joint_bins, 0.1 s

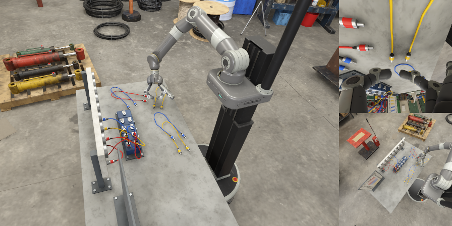R joints 84 71 34 95 -30 54 144, 386 -315 908, 13 53 -84, -89 44 14, 17, tips 0 -21 158, 30 125 157, 0 19 160, -30 125 157. Torso joints 969. Base. Camera 835 868 1989, -32 -65 -69, -93 37 8

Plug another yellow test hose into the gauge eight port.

126 133 126 124 128 126 127 29 128 128 128 128 128 128 128 128 128 128 128 128 128 128 128 128
